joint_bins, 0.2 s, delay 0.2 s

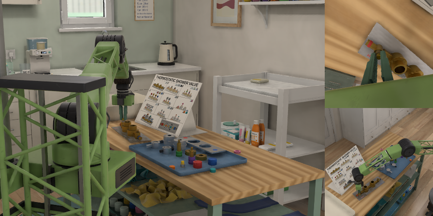R joints -18 71 47 0 62 15, 1105 333 47, 0 0 -100, 5 -100 0, 11. Torso joints 726. Base. Camera -1179 -705 628, 92 33 -20, 34 -94 0

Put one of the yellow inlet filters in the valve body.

128 129 128 128 128 128 15 128 128 128 128
